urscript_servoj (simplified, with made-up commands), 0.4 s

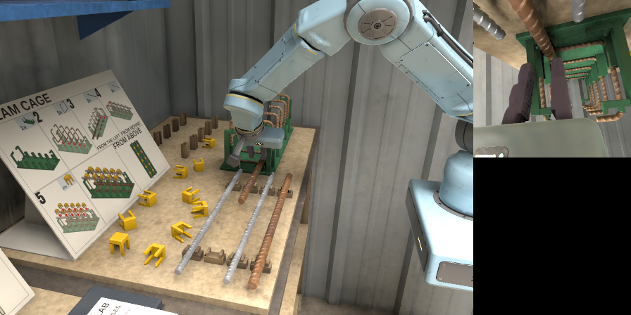R joints -38 50 -45 103 -8 46 79, 572 -29 86, 0 -51 -86, 100 0 0, 20. Torso joints 544. Base. Camera 376 880 468, 24 -89 -39, -97 -26 0
servoj([-0.6563, 0.8661, -0.7920, 1.7947, -0.1420, 0.8078, 1.3761])
rq_move(184)
set_torso([0.544])
set_base([0.000, 0.000, 0.0000])

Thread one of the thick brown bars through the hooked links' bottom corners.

servoj([-0.8183, 0.8857, -0.8039, 1.7026, -0.1693, 0.9988, 1.4430])
